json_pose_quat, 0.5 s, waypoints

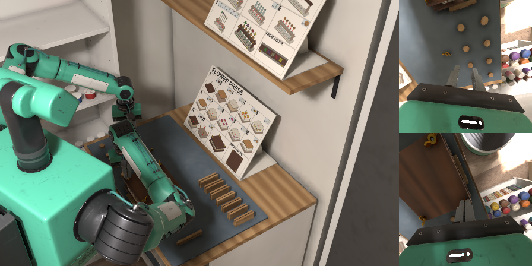R 500 184 86, 0 0 -100, -81 59 0, 2. L 653 309 131, 0 0 -100, -69 72 -1, 30. Base. Camera -385 -789 1366, 62 45 -64, 59 -81 0
{"right": {"position": [0.500, 0.184, 0.086], "rotation": [0.001, -0.454, 0.891, 0.001], "gripper": 0.002}, "left": {"position": [0.653, 0.309, 0.131], "rotation": [0.001, -0.374, 0.927, -0.003], "gripper": 0.030}, "base": [0.000, 0.000, 0.000]}

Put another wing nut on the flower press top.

{"right": {"position": [0.499, 0.184, 0.084], "rotation": [-0.003, 0.125, 0.992, 0.002], "gripper": 0.000}}
